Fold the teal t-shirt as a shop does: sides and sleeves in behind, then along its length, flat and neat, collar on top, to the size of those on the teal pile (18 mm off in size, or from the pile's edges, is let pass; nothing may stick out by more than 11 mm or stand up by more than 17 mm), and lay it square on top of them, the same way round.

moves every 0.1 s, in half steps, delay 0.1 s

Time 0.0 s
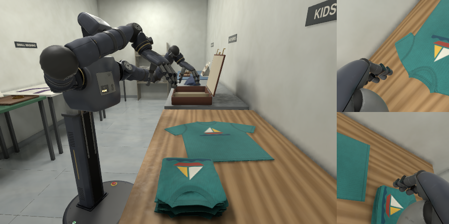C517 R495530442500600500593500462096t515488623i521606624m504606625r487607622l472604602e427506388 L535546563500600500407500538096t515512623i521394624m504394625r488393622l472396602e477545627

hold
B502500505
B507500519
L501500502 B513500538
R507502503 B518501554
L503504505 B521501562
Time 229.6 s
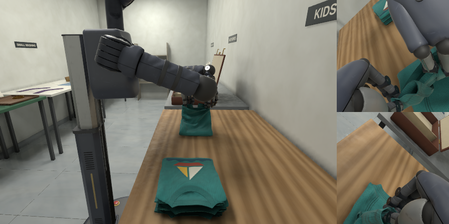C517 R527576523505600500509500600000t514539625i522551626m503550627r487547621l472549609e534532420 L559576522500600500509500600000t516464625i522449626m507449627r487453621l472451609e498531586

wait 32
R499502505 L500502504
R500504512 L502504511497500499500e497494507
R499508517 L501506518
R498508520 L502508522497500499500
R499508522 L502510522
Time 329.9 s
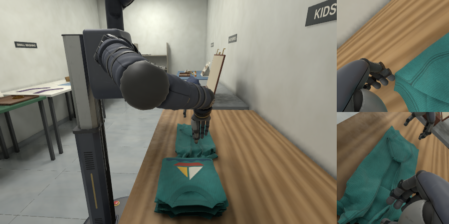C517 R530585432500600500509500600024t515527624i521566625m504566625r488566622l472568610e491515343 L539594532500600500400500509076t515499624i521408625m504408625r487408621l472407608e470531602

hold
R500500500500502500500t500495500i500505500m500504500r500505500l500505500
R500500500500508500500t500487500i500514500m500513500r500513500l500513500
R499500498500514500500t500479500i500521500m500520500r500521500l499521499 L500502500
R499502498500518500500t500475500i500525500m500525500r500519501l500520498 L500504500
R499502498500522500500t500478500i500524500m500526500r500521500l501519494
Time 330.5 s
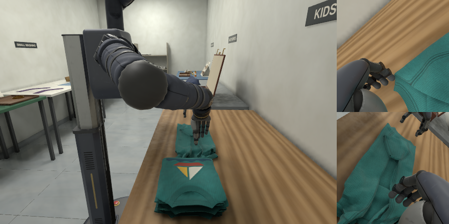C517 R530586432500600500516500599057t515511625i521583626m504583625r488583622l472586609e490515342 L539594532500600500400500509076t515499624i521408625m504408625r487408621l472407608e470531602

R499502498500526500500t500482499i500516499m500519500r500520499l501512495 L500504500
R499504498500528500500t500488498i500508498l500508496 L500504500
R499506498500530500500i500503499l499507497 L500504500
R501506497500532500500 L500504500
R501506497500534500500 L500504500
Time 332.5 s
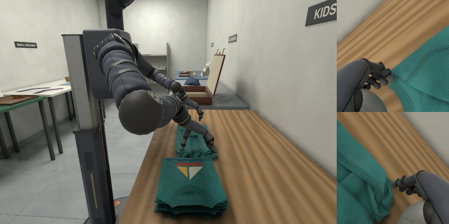C517 R530595429500600501599500517096t515487623i521606624m504606625r488606622l472604602e488531347 L539599532500600500400500509076t515499624i521408625m504408625r487408621l472407608e470533601

R497512499498522501500 L500504500
R499510498498520501500 L500504500
R502510499500518500500
R500508500500514500500e509512511 L500502500
hold
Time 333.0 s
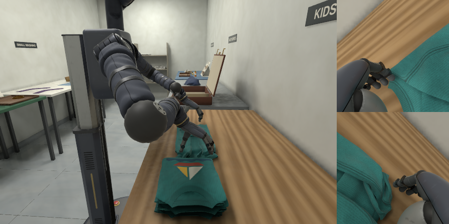C517 R529598429500600500600500499096t515487623i521606624m504606625r488606622l472604602e490537350 L539600532500600500400500509076t515499624i521408625m504408625r487408621l472407608e470534601

hold
R500502500500500500500
hold
hold
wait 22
R499504498 L500504500
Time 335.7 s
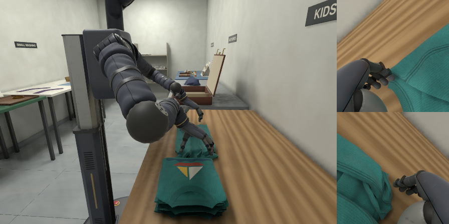C517 R530598429500600500600500498096t515487623i521606624m504606625r488606622l472604602e490537350 L539600532500600500400500509076t515499624i521408625m504408625r487408621l472407608e470534601

R497510499 L500508500
R497516499500502500500 L499510498
R500518500 L499512498
R502518499 L500514500
R499520498 L501516502
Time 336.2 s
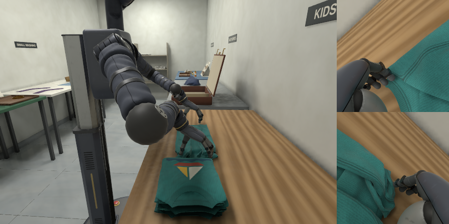C517 R529602429500600500600500497096t515487623i521606624m504606625r488606622l472604602e490539351 L539603532500600500400500509076t515499624i521408625m504408625r487408621l472407608e470535600

R497520499500502500500 L500514500
R500518500 L499514498
R500514500 L498512501
R500512500 L498510501
R500508500
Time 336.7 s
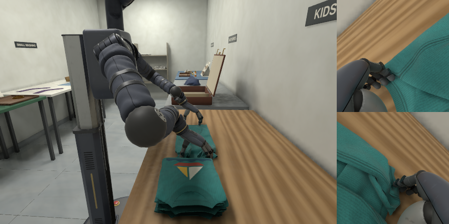C517 R529606429500600500600500496096t515487623i521606624m504606625r488606622l472604602e489540352 L539607532500600500400500509076t515499624i521408625m504408625r487408621l472407608e470537599

hold
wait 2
L502500503
L502500508
L502500511
Ri499500500 L500500512
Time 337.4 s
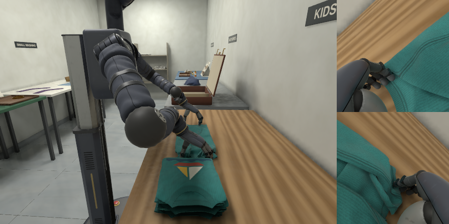C517 R529607429500600500600500496096t515487623i521606624m504606625r488606622l472604602e489541352 L539607533500600500400500509076t515499624i521408625m504408625r487408621l472407608e469536599

L501500513
L501500513
L501500513
L502500515
L502500515
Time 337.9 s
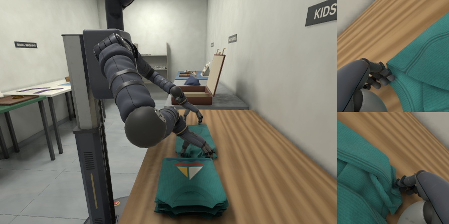C517 R529607429500600500600500496096t515487623i521606624m504606625r488606622l472604602e489541352 L539607536500600500400500509076t515499624i521408625m504408625r487408621l472407608e468535601

L502498515
L501498513
Ri501500500 L500500512
L502500511
L501500509
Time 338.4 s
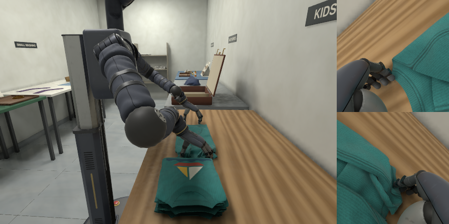C517 R529607429500600500600500496096t515487623i521606624m504606625r488606622l472604602e489541352 L540607540500600500400500510076t515499624i521408625m504408625r487408621l472407608e466533602

Ri500501500 Le504492502
hold
hold
hold
L500500500
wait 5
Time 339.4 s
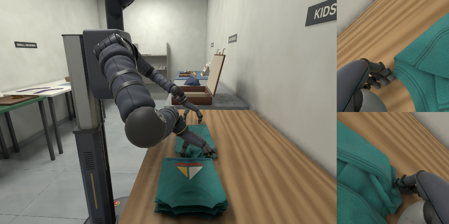C517 R529607429500600500600500496096t515487623i521606624m504606625r488606622l472604602e489541352 L540607541500600500400500509076t515499624i521408625m504408625r487408621l472407608e466531603

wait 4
Ri499500500
hold
hold
Ri500499500 L499494498
L500488496
L500486496
L499486494
L499490487503500501500
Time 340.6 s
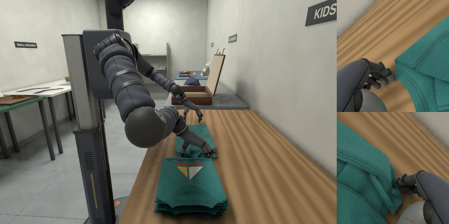C517 R529607429500600500600500496096t515487623i521606624m504606625r488606622l472604602e489541352 L539604540500600500400500509076t515499624i521408625m504408625r487408621l472407608e467531603

L498496478504500500500
Ri501498500 L497500472
Ri501497501 L497502472503500501500
Ri500496501 L498500471
Ri500496501 L498500473503500498500
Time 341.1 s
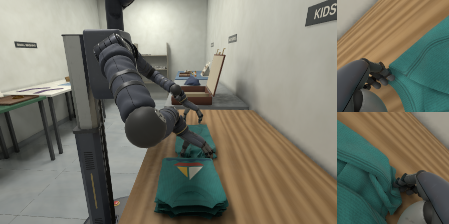C517 R529607429500600500600500496096t515487623i521603624m504606625r488606622l472604602e489541352 L539604533500600502400500509076t515499624i521408625m504408625r487408621l472407608e470535600

Ri500495501 L498504485
Ri500495501 L500508496
R499502498i499494502 L500508500
Ri499494502 L500508500
L500508500
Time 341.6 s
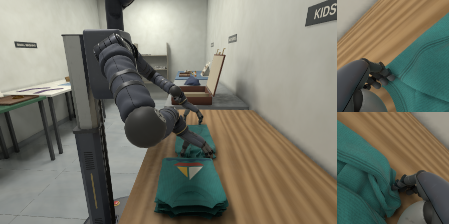C517 R529607429500600500600500496096t515487623i521598626m504606625r488606622l472604602e489541352 L539605531501600503400501509076t515499624i521408625m504408625r487408621l472407608e471537599

R498504501 L500510500
Ri500498500 L500510500
L500508500
Ri500499500 L500504500
hold
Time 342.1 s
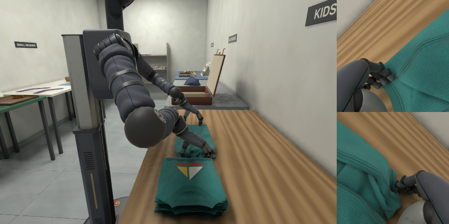C517 R529607429501600500600499496096t515487623i520597626m504606625r488606622l472604602e489541352 L539607531501600503400501509075t515498624i521408625m504408625r487408621l472407608e471538598

Lt500499500
hold
Ri501498501
hold
L500502504
L501502509
Ri501499500 L502502511501500502500
R500504500i501500499 L503502512
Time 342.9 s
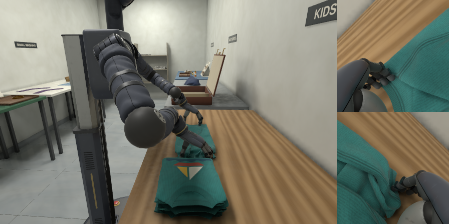C517 R529607429501600500600499496096t515487623i521596627m504606625r488606622l472604602e489541352 L539607532501600503400501509075t515498624i521408625m504408625r487408621l472407608e471538598

Ri501501499 L502502515
Ri500501500 L502502515
Ri500499501 L500502516
Ri500499500 L501502518
Ri500499500 L503502517
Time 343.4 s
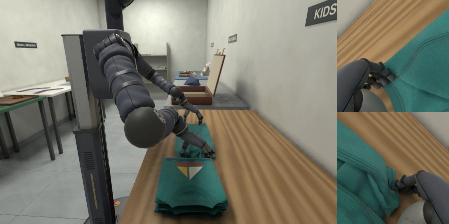C517 R529607429501600500600499496096t515487623i521598626m504606625r488606622l472604602e489541352 L539607536500600504400500510075t515498624i521408625m504408625r487408621l472407608e469535600

L502502515t500500501i499500501
L501502513
Ri499498500 L501502513
L502502511t500499500m500501500r500503500l500502501
Ri499498501 L501504509t500488500i500505500m500504500r500504500l500503501
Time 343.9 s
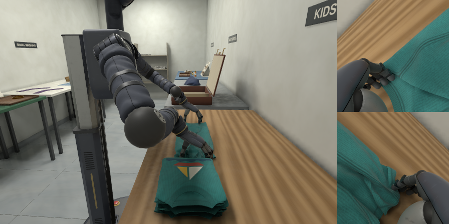C517 R529607429501600500600499496096t515487623i521598626m504606625r488606622l472604602e489541352 L539607539500600504400500510076t515498625i521408626m504408625r487408621l472407608e468534601

Ri500496501 L501504506t501476499i500512500m500507500
Lt501468497i500516500m500509500r500503500l500502501
Lt501480496i500513499m500509499r500506500l500505500
L500504500t500490497i500512498m500512499r500514500l500514500
Lt499500500i500509499m500511500r500516500l500516500
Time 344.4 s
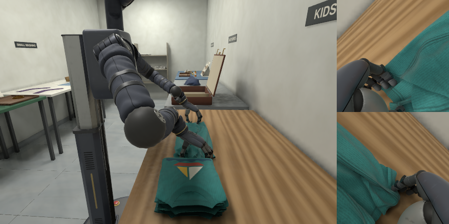C517 R529607429501600500600499496096t515487623i521596626m504606625r488606622l472604602e489541352 L540607540501600504400500510035t516469623i521421626m504418625r487414621l472412609e467533602

Lt499504501i500505499r500512500l500511500
Li500503500m500505500r500508500l500507500
Lt500503501m500503500r500505500l500505500
Lt500503501i500501501
Lr500503500l500502500
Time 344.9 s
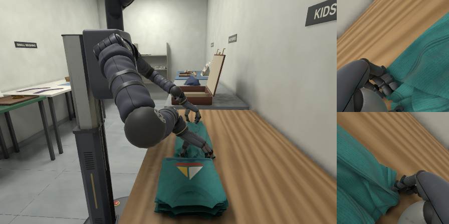C517 R529607429501600500600499496096t515487623i521596626m504606625r488606622l472604602e489541352 L540607540500600504400500509027t516471623i521430625m504430625r487432621l472430609e467533602

Ri499497501 Lm500501500l500502500
Lr500502500l500502500
hold
Lr500501500l500501500
Ri500498500 Lt500501501
Ri500499500
Lm500501500l500501500
Ri500499500 Li500501500r500501500
Ri500499500 Lm500502501l500501500
Lr500501500l500501500
Ri500499500 Li500501500r500501500
Lt499500500i500502500m500501500r500502500l500501500
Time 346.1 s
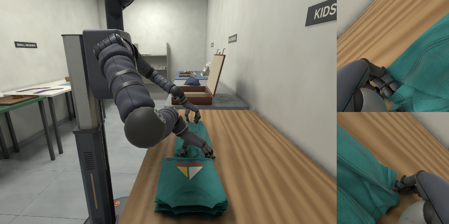C517 R529607429501600500600499496096t515487623i521597626m504606625r488606622l472604602e489541352 L540607540501600504400500509027t515474624i521431625m504433626r487437621l472435609e467533602

Ll500501500
Ri500498501
Ri500497501 Lt500499500m500501500l500501500
Ri500498501
Li500501500
Lm500501500r500501500l500501500
Ri500499500
Ri500500499 Lt500499500i500501500
Ri500501499
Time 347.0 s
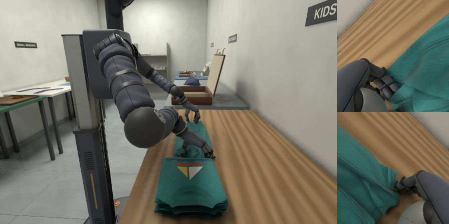C517 R529607429501600500600499496096t515487623i521596627m504606625r488606622l472604602e489541352 L540607540501600504400500509025t515473624i521432625m504435626r487439621l472437609e467533602

Li500501500
Ri500499501 Lm500501500
Ri500498501 Li500501500l500501500
Ri500499500 Lt500499500r500501500
Li500501500
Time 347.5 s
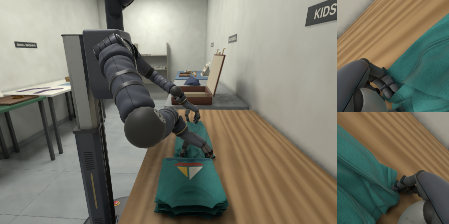C517 R529607429501600500600499496096t515487623i521597626m504606625r488606622l472604602e489541352 L540607540501600504400500509023t515472624i521433625m504436626r487439621l472438609e467533602

hold
Ri499499501 Li500501500m500501500
Ri499497501 Lt500499500
Ri499498500 Lt500504501i500496501m500495501r500494502l500494501
Lt500518501i500483501m500483501r500482503l497480501
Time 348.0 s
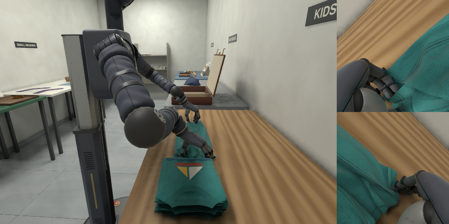C517 R529607429501600500600499496096t515487623i520597627m504606625r488606622l472604602e489541352 L540607540501600504400500509022t515472625i521434625m504436626r487440621l472438609e467533602

Ri500499500 Lt500528500i500473500m500477501r500469501l500471499
Ri500498501 Lt500527499i500474499m500474499r501476500l500475497
Lt500521498i500480498m500478498l502485496
Lt500513498i500488498m500484497r500491498l501493497
Lt500508498i500492499m500490498
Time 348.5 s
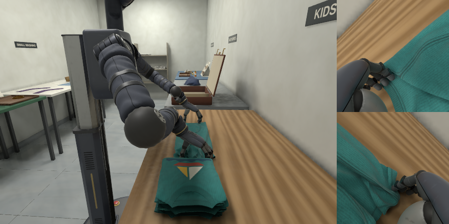C517 R529607429501600500600499496096t515487623i520596627m504606625r488606622l472604602e489541352 L540607540500600504400500509086t515504624i521402625m504403625r488409623l471405607e467533602

Ri500499500 Lt500499500i500502500m500500499r500501499l501502501
Ri500500499 Lt500486502i500511502m500507501l500503501
Lt501475502i500516502m500511501r500504500
Lt501474501i500515501m500509501r500502500
Ri500497501 Lt501487500i500509500m500506500r500503500l500502501
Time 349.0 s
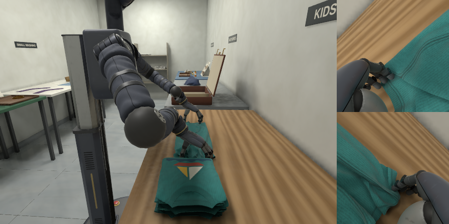C517 R529607429501600500600499496096t515487623i521597626m504606625r488606622l472604602e489541352 L540607540500600504400500509075t515496625i521407626m504405625r488409622l472408608e467533602

Ri500496502 Lt500497499i500506499m500505500r500507500l500506501
Ri500495502 Lt500500499i500506499m500508500r500511500l500511501
Ri500498501 L500502500t500501499m500507500r500510500l500510500
Ri500499500 Li500504500m500506500r500508500l500507500
Li500503500m500504500r500506500l500505500
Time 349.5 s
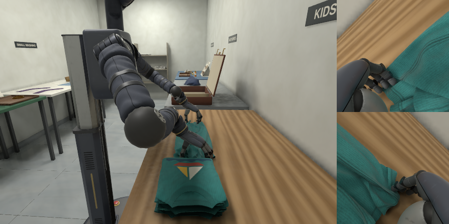C517 R529607429501600500600499496096t515487623i521596627m504606625r488606622l472604602e489541352 L540607540500600504400500509050t516483624i521420625m504417625r488421622l472420609e467533602

Ri500501499
Li500502500m500502500r500503500l500503500
Ri500501500
Lr500502500
Lm500501500l500501500
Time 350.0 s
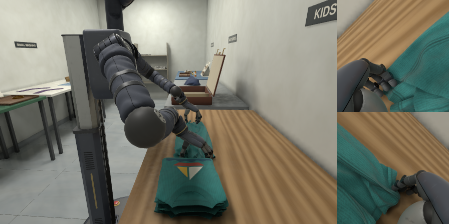C517 R529607429501600500600499496096t515487623i521598626m504606625r488606622l472604602e489541352 L540607540500600504400500509047t516484624i521422625m504421625r488426622l472424609e467533602

Ri500499500 Li500501500
Ll500501500
Lm500501500
hold
Li500501500r500501500
Ll500501500
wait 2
Ri500498500 Li500501500
hold
Ri500498501
Ri500496501
Ri500497501
Li500501500
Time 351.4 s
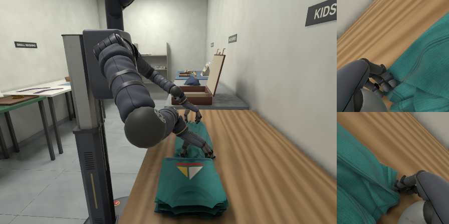C517 R529607429501600500600499496096t515487623i521597626m504606625r488606622l472604602e489541352 L540607540500600504400500509046t516484624i521423625m504422625r488428622l472426609e467533602

hold
hold
hold
hold
hold
Ri500499500
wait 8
Ri499498500
hold
hold
Ri500496501
Ri500497501
Ri500496501
hold
hold
hold
hold
Lt499501500r500499500l500499500
Lt499506501i500495501m500494501r499492501l500493501
L500500500t499513501i500487501m500487501r499482500l501486500
Lt500515500i500484500m500485500r500481500l500481497
Lt500512499i500487499m500488499r500486499
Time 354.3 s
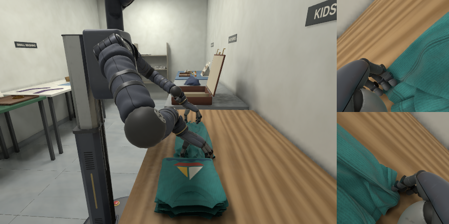C517 R529607429501600500600499496096t515487623i520596626m504606625r488606622l472604602e489541352 L539607540500600504400500509064t515493625i521414626m504414626r487416622l472415610e467533602

Li500492499m500492499
Lt500502500m500495500
Li500501500
L500498500m500499500
Lt500496500m500501500r500504500l500503501
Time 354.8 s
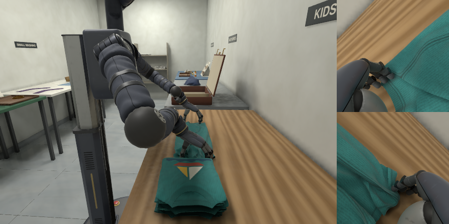C517 R529607429501600500600499496096t515487623i520596626m504606625r488606622l472604602e489541352 L539607540500600504400500509082t515501625i521405625m504403625r487406622l472405607e467533602

Lt501488501i500506501m500504500
Lt501480500i499510501m500507500
Lt501485500r500502500l500502501
Ri501498501 Lt500494499i500505500m500505500r500504500l501504502
Lt500499499i500505499m500506500r500509500l501509501
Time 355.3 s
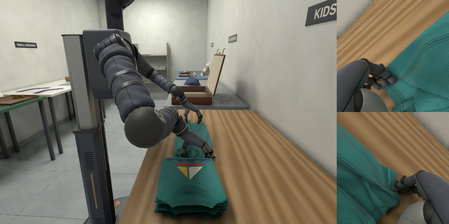C517 R529607429501600500600499496096t515487623i521596627m504606625r488606622l472604602e489541352 L540607540500600504400500509055t516483625i521415626m504410625r487411622l472409608e467533602

Lt499501499m500506500r500509500l500509501
Lm500505500r500508500l500507500
Ri500499500 Li500502500m500504500r500505500l500504500
Ri500500499 Lm500503500r500504500l500503500
Ri500501499 Ll500503500
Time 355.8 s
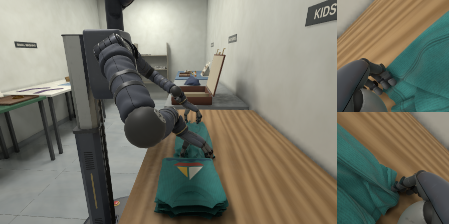C517 R529607429501600500600499496096t515487623i521596627m504606625r488606622l472604602e489541352 L540607540500600504400500509051t515484624i521419625m504417625r487422622l473420609e467533602

Ri500502500 Li500501500m500502500r500502500
Ri500500501 Lr500502500l500502500
Ri500499500
Ri500499500 Li500501500
Ri500500499
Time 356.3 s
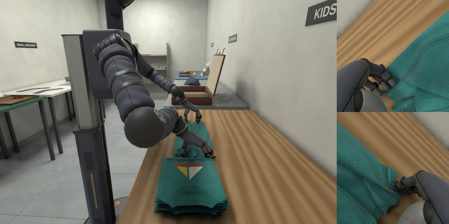C517 R529607429501600500600499496096t515487623i521598626m504606625r488606622l472604602e489541352 L539607540500600504400500509049t515484624i521420625m504419625r487425622l473423609e467533602

hold
hold
Ri500498501 Lm500501500
Ri499497501
Lr500501500
Ll500501500
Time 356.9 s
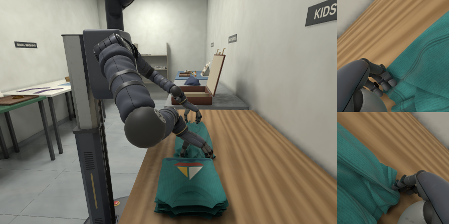C517 R529607429501600500600499496096t515487623i520598626m504606625r488606622l472604602e489541352 L540607540500600504400500509048t515484624i521421625m504420625r487426622l473424609e467533602

hold
Ri500497501
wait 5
Ri500498500
hold
Ri500499500
hold
hold
Ri500498501
hold
hold
hold
Ri500499500
hold
Ri500500499
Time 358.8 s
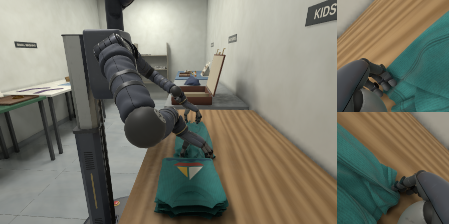C517 R529607429501600500600499496096t515487623i521597626m504606625r488606622l472604602e489541352 L539607540500600504400500509048t515484624i521421625m504420625r487426622l473424609e467533602

Ri500501499
hold
Ri500499501
Ri500497501
hold
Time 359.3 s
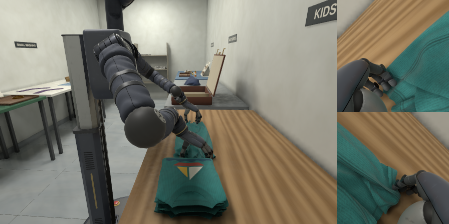C517 R529607429501600500600499496096t515487623i521598626m504606625r488606622l472604602e489541352 L539607540500600504400500509048t515484624i521421625m504420625r487426622l473424609e467533602

Lt499508500i500495500m500494500r500494500l500494500
Lt498512500i500488500m500488500r500485501l503496500
Li500488500r500485500l503497500
Lr500488499l501497500
Ri500497501
Ll499497500
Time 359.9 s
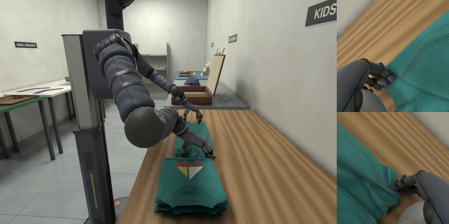C517 R529607429501600500600499496096t515487623i521598626m504606625r488606622l472604602e489541352 L539607540500600504400500509071t513495624i521409625m504409625r487410622l475419610e467533602

Ll500497500
Ll500497500
Ll500497500
Ll499496499
Ll499494499
Ri500498500 Ll499494498
Ll499496499
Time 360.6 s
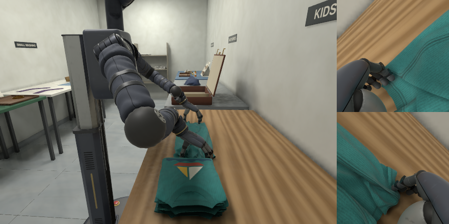C517 R529607429501600500600499496096t515487623i521597626m504606625r488606622l472604602e489541352 L539607540500600504400500509073t513496624i521408625m504408625r487407621l473408608e467533602

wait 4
Ri500497501
hold
Ri500496501
hold
hold
hold
Ri500497500
hold
Ri500498500
Ri500497501
Ri500496501
hold
Ri500498501
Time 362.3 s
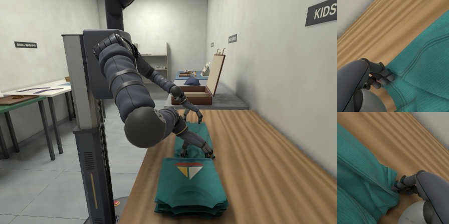C517 R529607429501600500600499496096t515487623i521596626m504606625r488606622l472604602e489541352 L539607540500600504400500509073t513496624i521408625m504408625r487407621l472406607e467533602

hold
hold
hold
Ri500500499
Ri500501499
Ri500502499
